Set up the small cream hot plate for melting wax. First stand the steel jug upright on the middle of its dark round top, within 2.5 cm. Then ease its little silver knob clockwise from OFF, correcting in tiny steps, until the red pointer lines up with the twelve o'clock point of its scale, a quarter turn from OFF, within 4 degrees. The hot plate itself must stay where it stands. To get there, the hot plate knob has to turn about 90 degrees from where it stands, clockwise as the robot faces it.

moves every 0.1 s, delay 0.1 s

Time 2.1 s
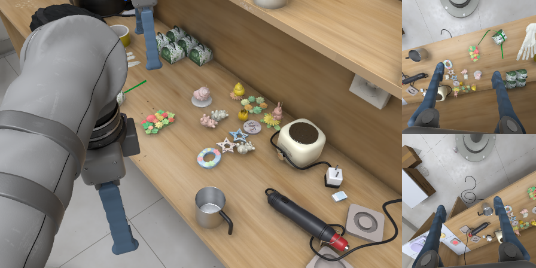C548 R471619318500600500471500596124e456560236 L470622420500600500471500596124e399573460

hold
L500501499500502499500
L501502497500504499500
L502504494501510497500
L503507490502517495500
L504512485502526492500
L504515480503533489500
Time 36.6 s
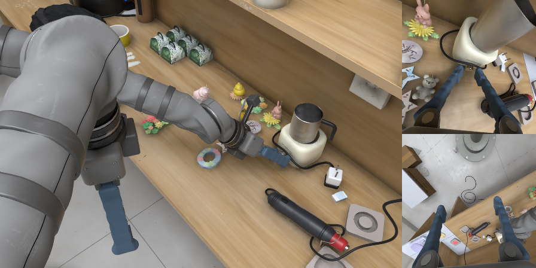C548 R471619318500600500471500596124e456560236 L552686393573567514549464421031e427614395

L475482491501500497500
L469475489501501496500
L467471489501500496500
L470470490501500496500
L477476493501500497500
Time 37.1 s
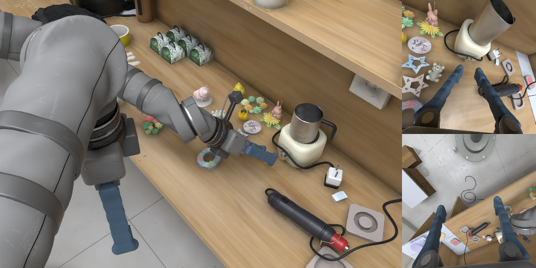C548 R471619318500600500471500596124e456560236 L542678390575564515547463420031e421617415

L485484495501500498500
L492492498
L497496499
hold
hold
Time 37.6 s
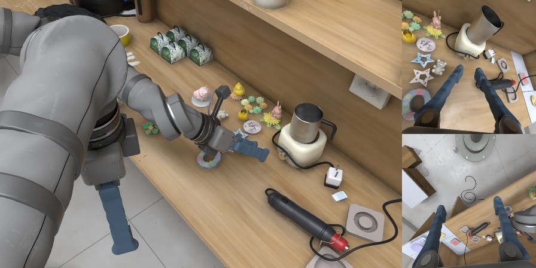C548 R471619318500600500471500596124e456560236 L537673388577562516546463419031e417618422

hold
hold
hold
hold
hold
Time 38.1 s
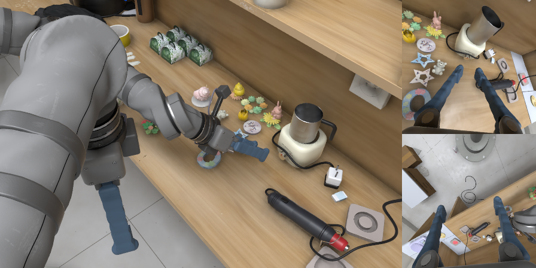C548 R471619318500600500471500596124e456560236 L537673388577562516546463419031e417618422

hold
hold
hold
hold
hold
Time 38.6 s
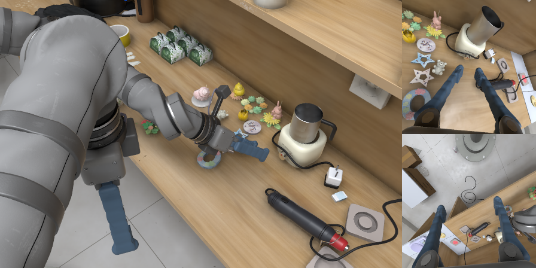C548 R471619318500600500471500596124e456560236 L537673388577562516546463419031e417618422

done
